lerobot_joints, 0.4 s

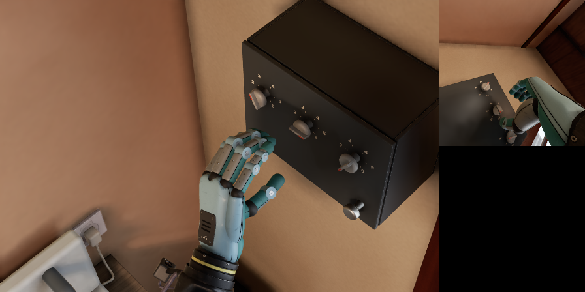R joints -1 44 -29 121 -111 97 132, 630 -452 1235, -36 -93 0, 48 -18 86, 56, tips 15 12 125, 21 84 125, 4 82 125, -13 80 122, -28 85 110. Torso joints 731. Camera 395 62 2014, 31 -52 -80, -90 -43 -6
{"j1.pos": -1.4, "j2.pos": 44.4, "j3.pos": -28.6, "j4.pos": 120.6, "j5.pos": -110.6, "j6.pos": 96.6, "j7.pos": 132.1, "grip.pos": 58, "thumb_x.pos": 14.9, "thumb_y.pos": 12.1, "thumb_z.pos": 124.6, "index_x.pos": 21.3, "index_y.pos": 84.0, "index_z.pos": 125.4, "middle_x.pos": 3.8, "middle_y.pos": 82.1, "middle_z.pos": 124.9, "ring_x.pos": -12.5, "ring_y.pos": 80.0, "ring_z.pos": 122.0, "little_x.pos": -28.1, "little_y.pos": 85.4, "little_z.pos": 109.8, "t1.pos": 731.3}

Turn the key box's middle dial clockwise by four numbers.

{"j1.pos": -4.7, "j2.pos": 42.8, "j3.pos": -27.6, "j4.pos": 122.0, "j5.pos": -110.0, "j6.pos": 95.9, "j7.pos": 125.9, "grip.pos": 93, "thumb_x.pos": 14.9, "thumb_y.pos": -6.0, "thumb_z.pos": 124.7, "index_x.pos": 21.3, "index_y.pos": 100.5, "index_z.pos": 125.5, "middle_x.pos": 3.8, "middle_y.pos": 99.5, "middle_z.pos": 125.0, "ring_x.pos": -12.6, "ring_y.pos": 100.1, "ring_z.pos": 121.2, "little_x.pos": -27.6, "little_y.pos": 97.7, "little_z.pos": 106.4, "t1.pos": 731.3}
